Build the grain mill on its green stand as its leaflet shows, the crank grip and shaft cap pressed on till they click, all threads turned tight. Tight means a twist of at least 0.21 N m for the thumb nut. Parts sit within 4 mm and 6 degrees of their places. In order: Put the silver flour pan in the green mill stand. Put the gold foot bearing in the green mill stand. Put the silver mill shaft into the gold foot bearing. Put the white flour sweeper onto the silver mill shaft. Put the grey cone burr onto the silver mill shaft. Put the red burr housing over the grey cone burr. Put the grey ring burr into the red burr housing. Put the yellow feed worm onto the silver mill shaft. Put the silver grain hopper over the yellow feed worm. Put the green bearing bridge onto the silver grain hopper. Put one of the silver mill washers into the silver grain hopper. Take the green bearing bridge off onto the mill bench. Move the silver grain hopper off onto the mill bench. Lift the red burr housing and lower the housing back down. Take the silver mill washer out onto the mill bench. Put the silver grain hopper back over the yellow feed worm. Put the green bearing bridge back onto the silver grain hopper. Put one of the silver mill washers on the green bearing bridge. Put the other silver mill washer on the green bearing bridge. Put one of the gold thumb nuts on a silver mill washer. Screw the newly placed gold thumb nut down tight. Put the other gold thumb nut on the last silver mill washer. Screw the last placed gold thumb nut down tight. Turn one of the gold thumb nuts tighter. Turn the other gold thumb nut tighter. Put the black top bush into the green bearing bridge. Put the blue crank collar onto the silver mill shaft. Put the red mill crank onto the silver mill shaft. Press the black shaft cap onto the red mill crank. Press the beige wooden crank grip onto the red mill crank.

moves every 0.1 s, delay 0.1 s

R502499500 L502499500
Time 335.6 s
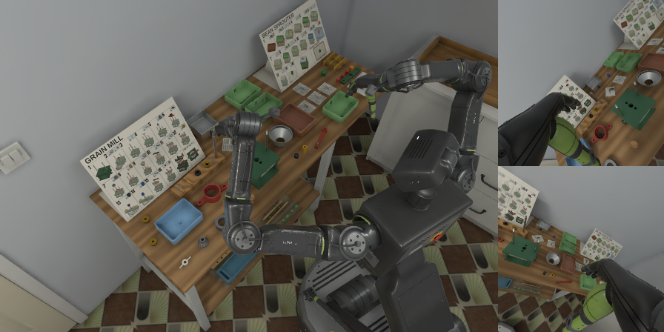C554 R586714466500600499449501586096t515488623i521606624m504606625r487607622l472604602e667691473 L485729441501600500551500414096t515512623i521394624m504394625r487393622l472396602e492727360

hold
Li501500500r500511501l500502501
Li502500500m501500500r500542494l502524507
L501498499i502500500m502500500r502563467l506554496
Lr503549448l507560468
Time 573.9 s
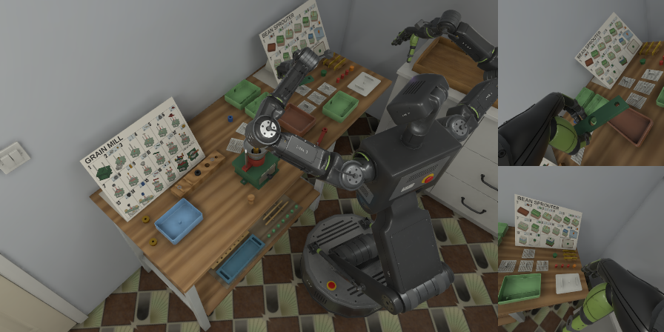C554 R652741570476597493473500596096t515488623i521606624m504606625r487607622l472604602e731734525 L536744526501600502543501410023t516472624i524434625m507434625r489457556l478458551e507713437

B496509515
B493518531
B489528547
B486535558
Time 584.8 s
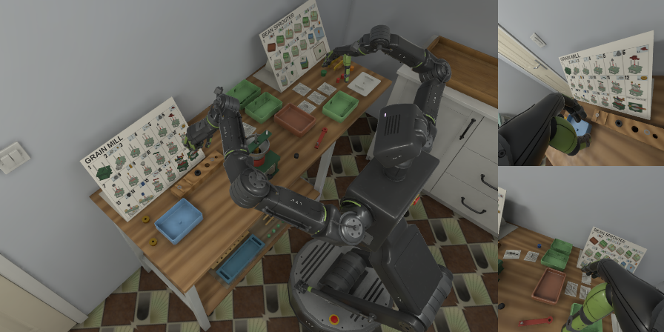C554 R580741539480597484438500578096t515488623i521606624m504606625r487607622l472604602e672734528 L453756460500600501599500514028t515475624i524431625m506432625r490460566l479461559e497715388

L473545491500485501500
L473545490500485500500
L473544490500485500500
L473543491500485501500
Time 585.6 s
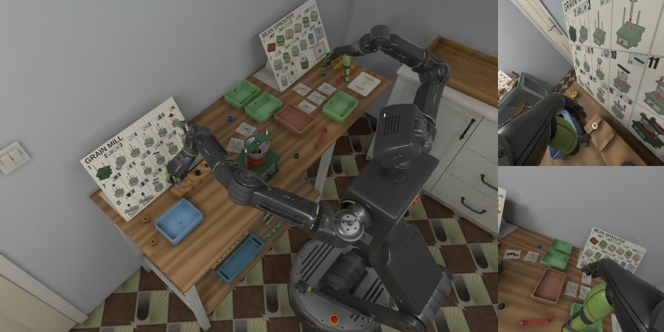C554 R580741539480597484438500578096t515488623i521606624m504606625r487607622l472604602e672734528 L429796452500600500583500556028t515475624i524431625m506432625r490460566l479461559e494738404

L498504498
hold
L500499498500500500500
hold
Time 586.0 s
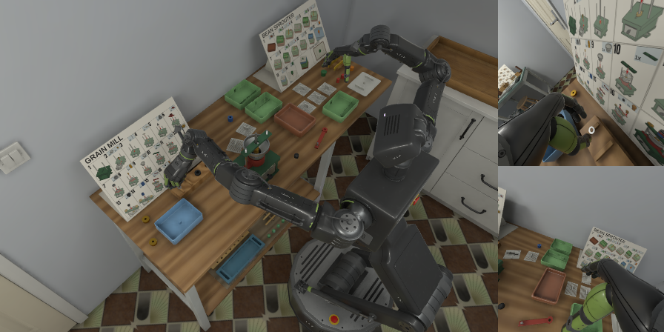C554 R580741539480597484438500578096t515488623i521606624m504606625r487607622l472604602e672734528 L426801451500600500579500562028t515475624i524431625m506432625r490460566l479461559e495741407

hold
L501507499
L501514499
L501517498
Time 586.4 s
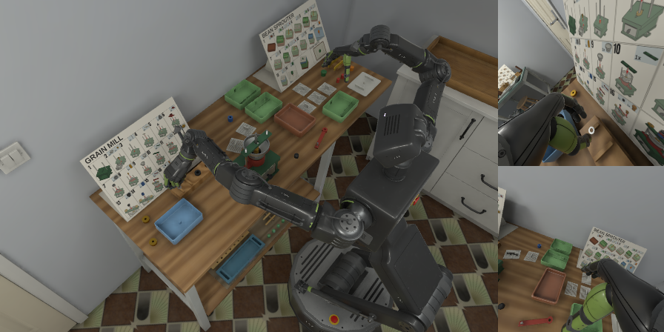C554 R580741539480597484438500578096t515488623i521606624m504606625r487607622l472604602e672734528 L426803451500600500579500562028t515475624i524431625m506432625r490460566l479461559e495742407

L501515498
L500512498
L500509498
hold
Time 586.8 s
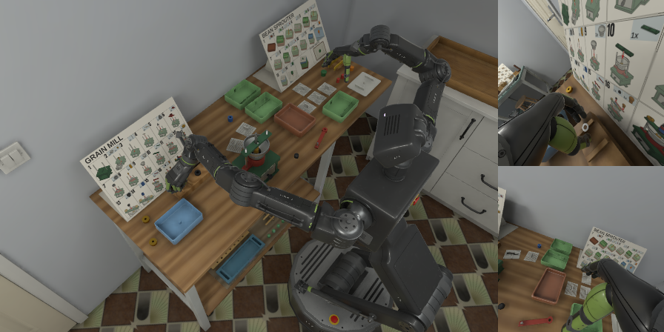C554 R580741539480597484438500578096t515488623i521606624m504606625r487607622l472604602e672734528 L426810451500600500579500562028t515475624i524431625m506432625r490460566l479461559e494746407

L501500499
hold
hold
L501501499t500495500i500505500m500504500
hold
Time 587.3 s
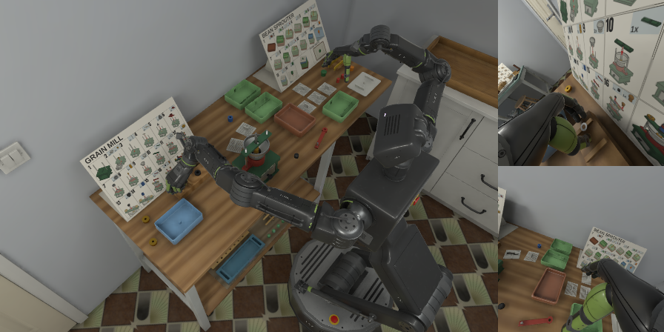C554 R580741539480597484438500578096t515488623i521606624m504606625r487607622l472604602e672734528 L426811451500600500579500562028t515475624i524431625m506432625r490460566l479461559e494747407

Lt500495500i500505500m500504500
Lt500494500i500505500m500504500
Li500505500m500504500
Lt501493500i500501500m500504501
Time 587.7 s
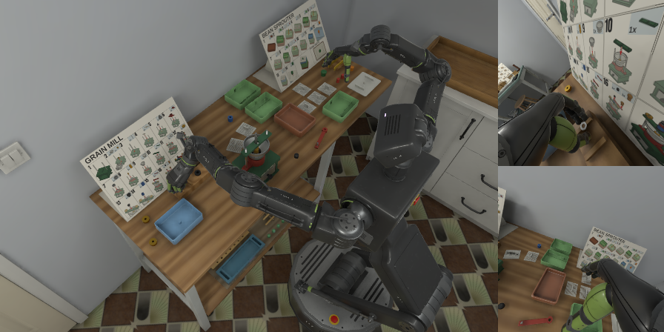C554 R581741539480597484438500578096t515488623i521606624m504606625r487607622l472604602e672734528 L427811451500600500579500561018t514471625i524438626m506437625r490460566l479461559e494747408

Lt501493499m500504500
L500502498t500492499m500505500
Lt500493500m500506500
L500499498t500494500m500501500
